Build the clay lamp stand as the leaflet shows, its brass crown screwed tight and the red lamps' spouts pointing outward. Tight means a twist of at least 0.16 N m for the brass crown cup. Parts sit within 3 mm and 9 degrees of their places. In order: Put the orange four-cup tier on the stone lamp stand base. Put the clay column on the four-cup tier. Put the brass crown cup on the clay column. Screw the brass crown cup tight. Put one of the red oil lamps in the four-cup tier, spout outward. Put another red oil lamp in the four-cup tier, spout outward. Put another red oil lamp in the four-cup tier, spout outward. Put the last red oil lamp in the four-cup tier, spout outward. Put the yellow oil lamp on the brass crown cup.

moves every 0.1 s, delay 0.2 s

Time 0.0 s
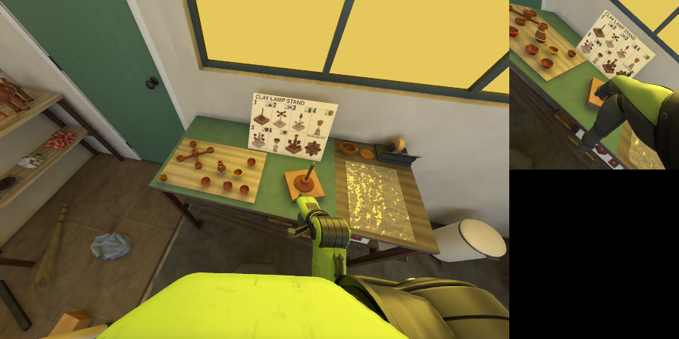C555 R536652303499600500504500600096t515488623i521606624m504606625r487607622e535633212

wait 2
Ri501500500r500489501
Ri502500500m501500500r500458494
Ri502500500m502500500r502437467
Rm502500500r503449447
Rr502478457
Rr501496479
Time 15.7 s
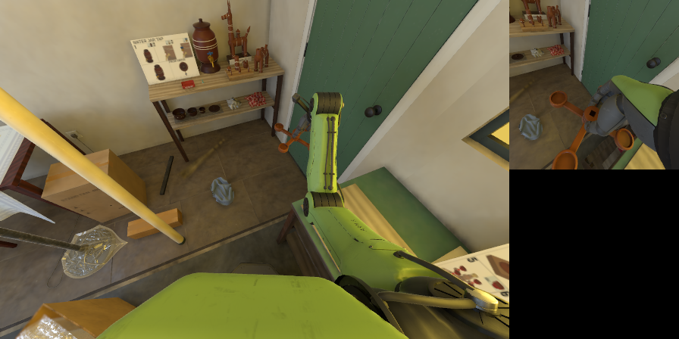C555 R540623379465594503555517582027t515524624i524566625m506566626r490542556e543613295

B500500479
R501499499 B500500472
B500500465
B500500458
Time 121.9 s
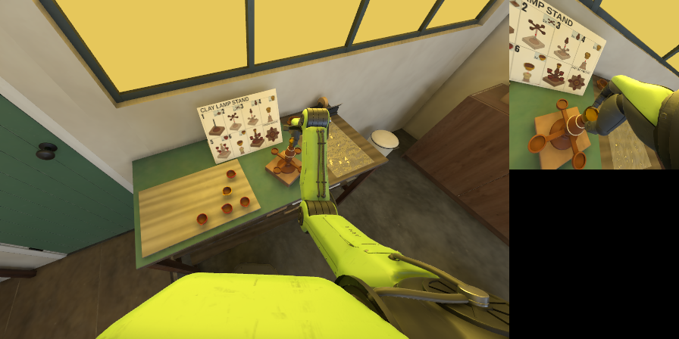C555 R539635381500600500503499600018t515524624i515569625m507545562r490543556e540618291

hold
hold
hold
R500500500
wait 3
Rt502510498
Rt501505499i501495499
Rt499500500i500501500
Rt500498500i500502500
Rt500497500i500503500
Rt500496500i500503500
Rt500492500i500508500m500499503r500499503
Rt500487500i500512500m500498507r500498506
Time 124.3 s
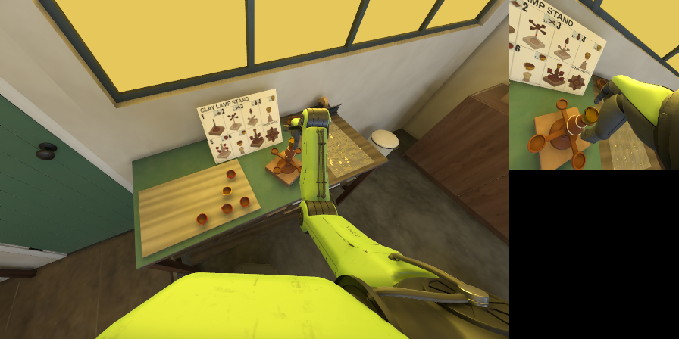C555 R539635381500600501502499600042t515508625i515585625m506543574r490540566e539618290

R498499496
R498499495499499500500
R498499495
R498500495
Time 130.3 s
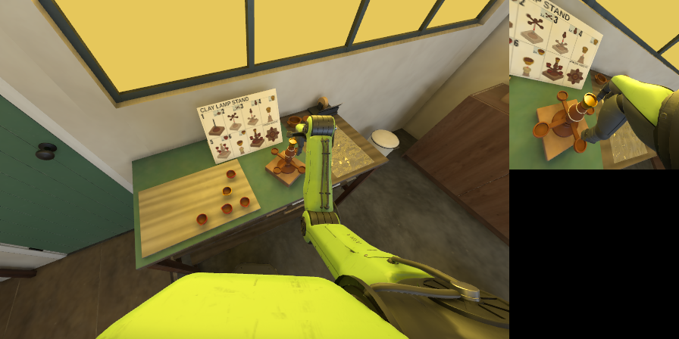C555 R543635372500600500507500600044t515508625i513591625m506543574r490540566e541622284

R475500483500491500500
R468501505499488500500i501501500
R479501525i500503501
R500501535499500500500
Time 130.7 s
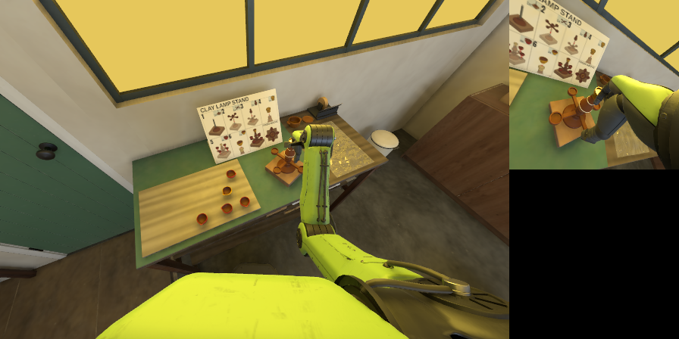C555 R536635364500600501499499600040t515508625i515581625m506543574r490540566e538626278

R516500528500506500500i500502500
R521499513501508500500
R518499502501506500500
hold
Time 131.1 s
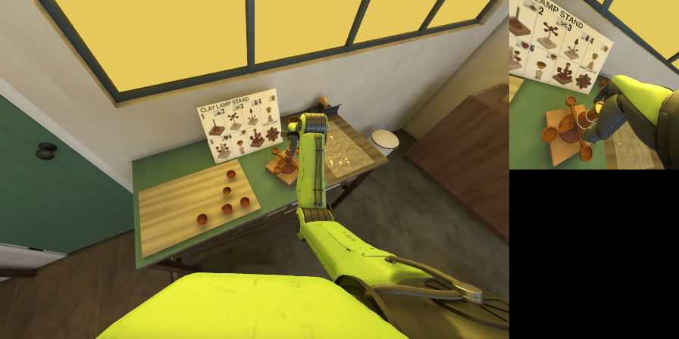C555 R536636375500600499500501600042t515508625i516586626m506543574r490540566e537621286

Ri499496500
R502500499500501500500i499495500
Ri499494500
R505500495500502500500i499493500
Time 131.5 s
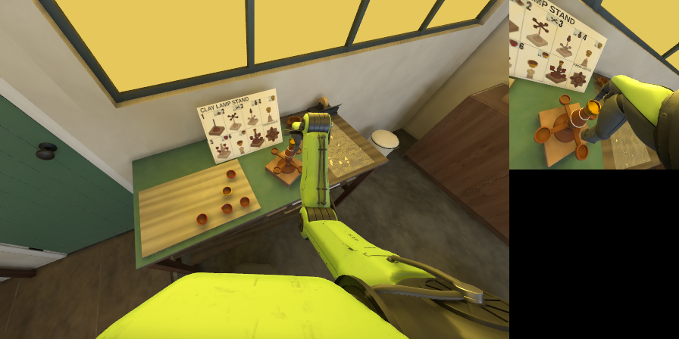C555 R539636376500600500503500600043t515508625i516589625m506543574r490540566e540620287

R510500489500504500500
R511501483500504500500i499492500
R508501477500503500500
R498500473500500500500i502491501
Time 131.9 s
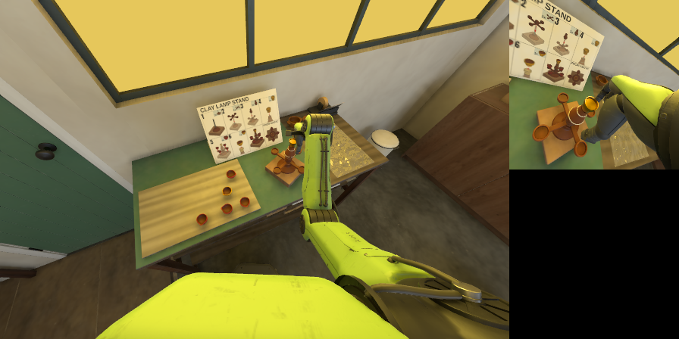C555 R542636374500600500507500600044t515508625i514589625m506543574r490540566e541621285

R486500470500496500500i502493501
R475500484499491500500i501500501
R469501506499488500500i501504500
R479500525i500505500
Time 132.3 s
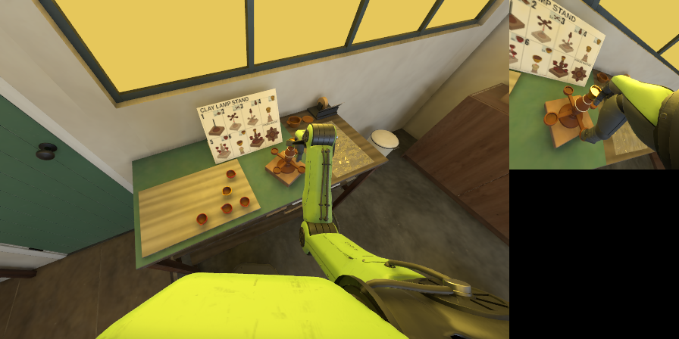C555 R539636364500600501504499600039t515508625i515580626m506543574r490540566e540626279

R499500534500500500500
R515500528500506500500
R521500514500508500500
R522500500501507500500
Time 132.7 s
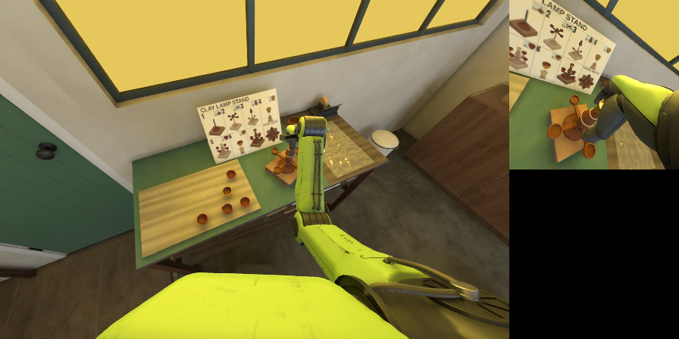C555 R534636374500600500497500600041t515508625i515585626m506543574r490540566e536622284

R520500491501507500500
R515500483500505500500i499495500
R508500477500503500500i500493500
R498500473500500500500i501491500
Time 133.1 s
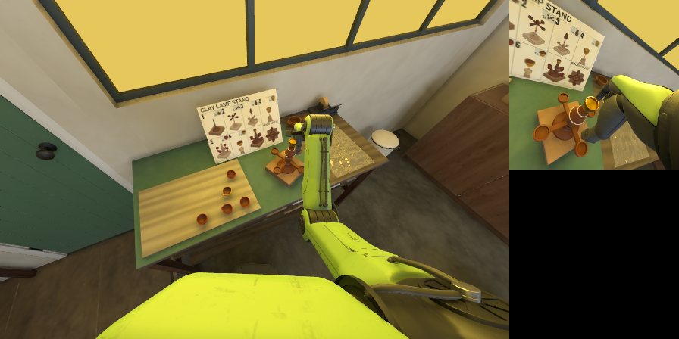C555 R542636374500600500507500600044t515508625i514591625m506543574r490540566e541621285

R486500471500496500500i502491500
R475500483499491500500i502494500
R468501505499488500500i501501500
R479501525i500503500
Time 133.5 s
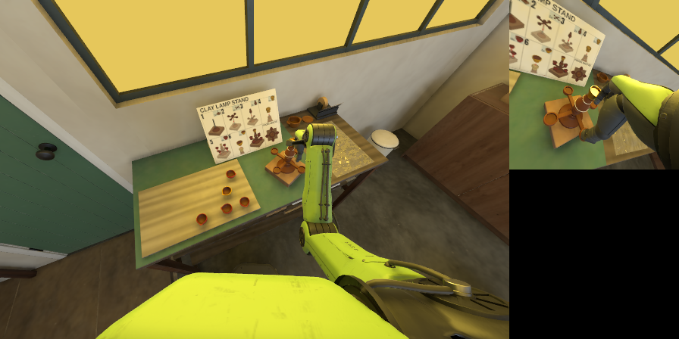C555 R539636364500600501504499600040t515508625i515582625m506543574r490540566e540626279

R500501535500500500500
R516500528500505500500i500502500
R521499513500507500500
R521499499501508500500i499501500
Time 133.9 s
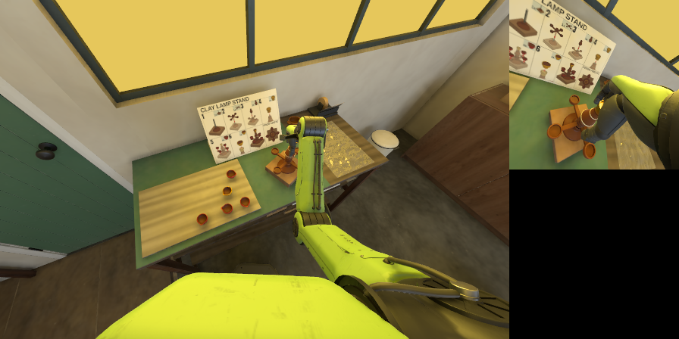C555 R534636374500600500497500600041t515508625i516585625m506543574r490540566e536622284

R519500491501507500500i498498500
R515500483500505500500i498495501
R509500478500504500500i499492501
R499500473500500500500i501490501
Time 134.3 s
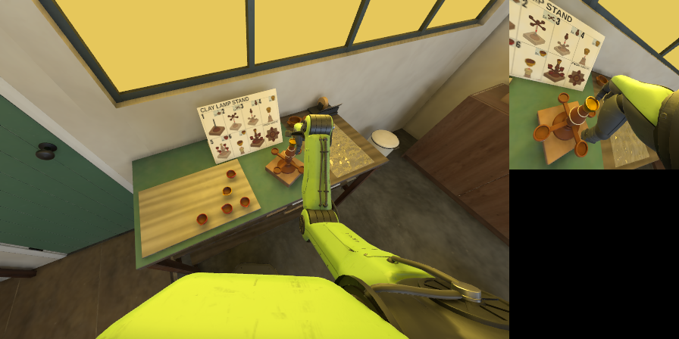C555 R542636374500600500506500600045t515508625i515592625m506543574r490540566e541621285

R486500470500496500500i502491501
R475500483499491500500i502495500
R469501505499488500500i501501500
R479501525i500503500
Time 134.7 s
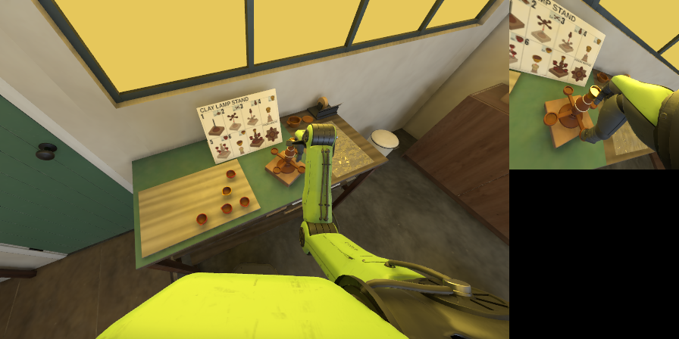C555 R539636364500600501504499600040t515508625i515582626m506543574r490540566e540626279

R499501535500500500500
R515500529500506500500
R521499513500508500500
R522499499501507500500i499501499
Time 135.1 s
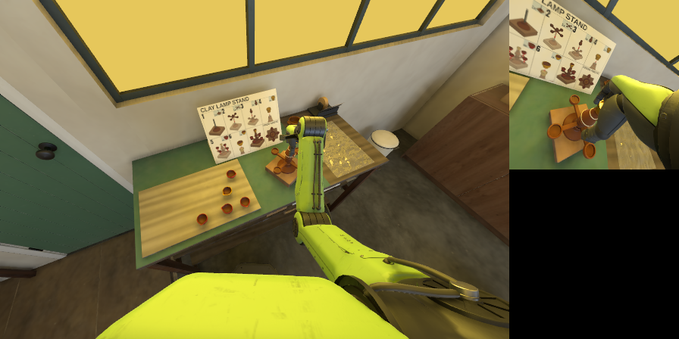C555 R534636374500600500497500600041t515508625i515585626m506543574r490540566e536622284

R519500490501507500500i499498499
R515501483500505500500
R509500478500503500500i500492500
R498500473500500500500i501490501
